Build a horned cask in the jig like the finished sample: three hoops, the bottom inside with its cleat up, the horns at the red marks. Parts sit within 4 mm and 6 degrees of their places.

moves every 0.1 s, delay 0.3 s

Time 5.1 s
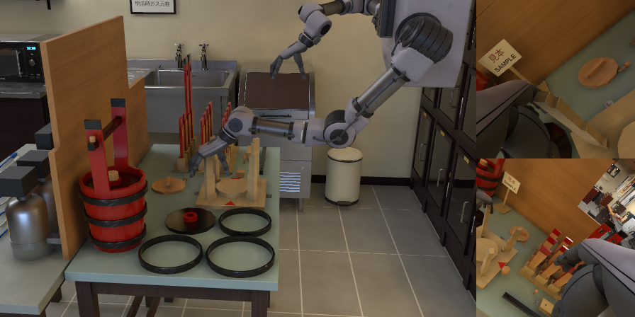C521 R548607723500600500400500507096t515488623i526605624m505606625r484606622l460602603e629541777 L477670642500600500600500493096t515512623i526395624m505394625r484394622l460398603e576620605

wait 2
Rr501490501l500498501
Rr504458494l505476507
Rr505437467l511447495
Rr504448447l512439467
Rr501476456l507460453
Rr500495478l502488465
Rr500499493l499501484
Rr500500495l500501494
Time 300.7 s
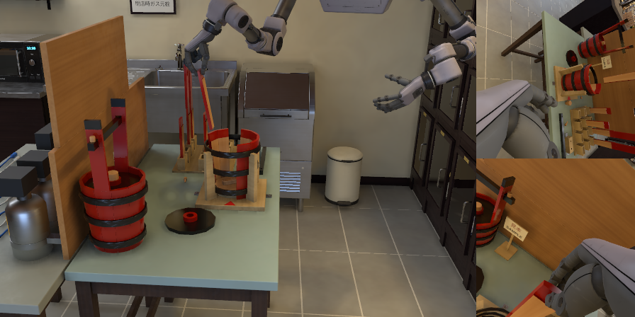C521 R468591668513599499401513507003t515539624i521557625m505557624r488543555l472540551e528574728 L629610691422508562542433562096t515512623i526395624m505394625r484394622l460398603e724576743

R500500500
hold
R500502499499499501500
R501505498499498502500
R502506499499498502500
R501508498499498502500
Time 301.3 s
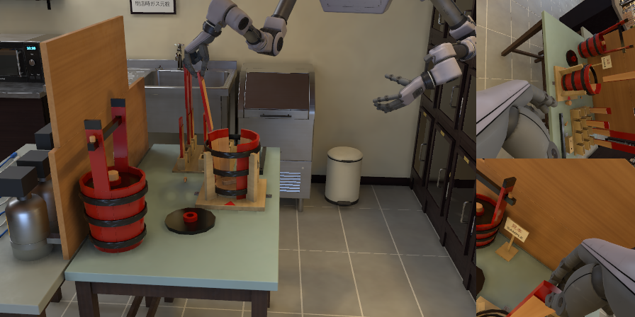C521 R468591668513599498401513507003t514539624i521557625m505557624r488543555l472540551e528575728 L629610691422508562542433561096t515512623i526395624m505394625r484394622l460398603e724576743

R502519499
R504533500500499501500
R504543500
R504550499
R505552499499501501500
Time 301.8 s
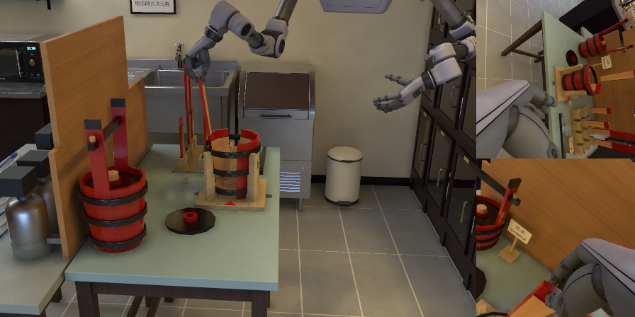C521 R469597667510599497401510503003t514539624i521557625m505557624r488543555l472540551e531578731 L628610691422508562542433562096t515512623i526395624m505394625r484394622l460398603e724576743

R506552500
R505547500500500501500
R504541500
R503531500
R503522501499500501500
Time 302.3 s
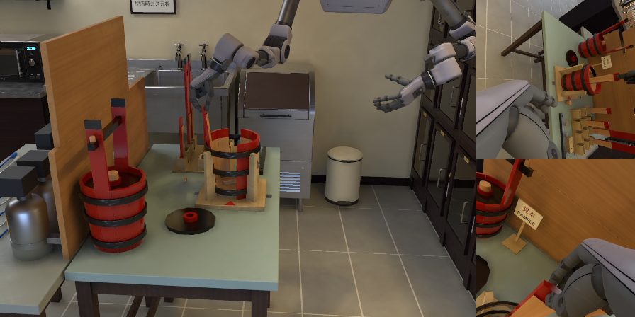C521 R471624667509600497400509503003t514539624i521557625m505557624r488543555l472540551e536584736 L629610691422509562542433561096t515512623i526395624m505394625r484394622l460398603e724576743

R501512500499500502500
R500504500500500503500
R500500499500500503500t507535481
R501501500500500502500
R501505501
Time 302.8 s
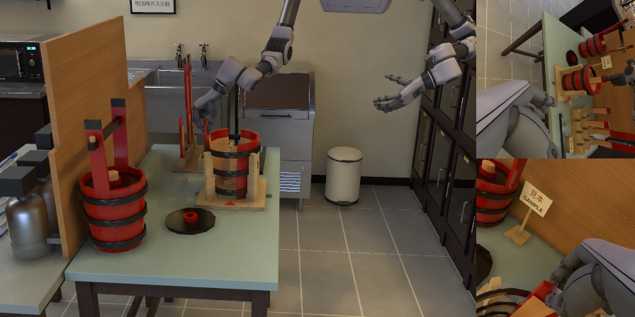C521 R473639667507600497400507503003t514539624i521557625m505557624r488543555l472540551e538585737 L629610691422508562542433561096t515512623i526395624m505394625r484394622l460398603e724576743

R500509501
R501513501500500499500
R501516501500500498500
R501515501500500498500
R501512500
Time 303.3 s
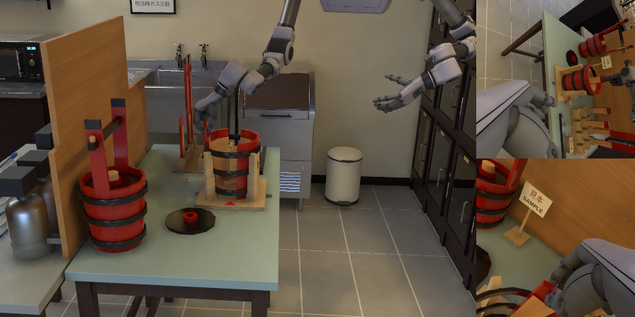C521 R473641667504600497400504503003t515539624i521557625m505556624r488543555l472540551e539586737 L629610691422508562542433561096t515512623i526395624m505394625r484394622l460398603e724576743

R501506500
R500502500
hold
hold
R500501500t504527487i499483492m500487493
